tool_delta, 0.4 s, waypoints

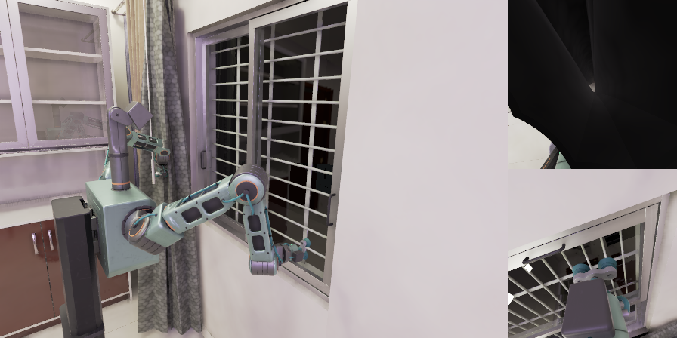R 204 524 974, 79 16 59, -15 99 -7, 40. L -592 485 1824, -27 79 55, 96 16 25, 40. Camera 1697, 1 23 97, 100 -2 0

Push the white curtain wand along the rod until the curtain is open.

R499498496500500500500 L500491503500500498500
